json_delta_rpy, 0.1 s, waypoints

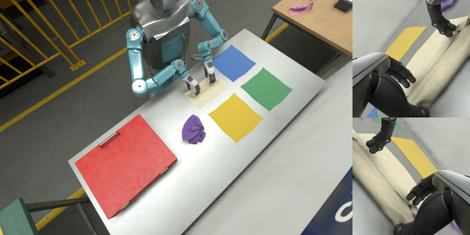R 474 -74 25, 15 0 -99, 96 23 15, 50, tips 15 14 124, 21 79 126, 4 80 126. L 473 77 26, 16 -1 -99, -96 23 -15, 51, tips 15 -14 124, 21 -79 126, 4 -80 125. Base. Camera 924 -526 1039, -33 21 -92, 61 79 -4

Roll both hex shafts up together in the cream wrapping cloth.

{"right": {"position": {"x": 2.2, "y": -0.8, "z": -8.4}, "rotation": {"roll": 0.3, "pitch": 3.9, "yaw": 0.0}, "thumb": {"thumb_x": 0.1, "thumb_y": -0.1, "thumb_z": 0.0}, "index": {"index_x": 0.0, "index_y": 0.1, "index_z": 0.0}, "middle": {"middle_x": 0.0, "middle_y": 0.3, "middle_z": 0.2}}, "left": {"position": {"x": 2.0, "y": 0.3, "z": -8.5}, "rotation": {"roll": 0.1, "pitch": 3.9, "yaw": 0.0}, "thumb": {"thumb_x": 0.1, "thumb_y": 0.0, "thumb_z": 0.0}, "index": {"index_x": 0.0, "index_y": -0.5, "index_z": -0.1}, "middle": {"middle_x": 0.1, "middle_y": -0.3, "middle_z": 0.1}}, "base": {"forward": 0.3, "left": 0.0, "turn_left": 0.0}}
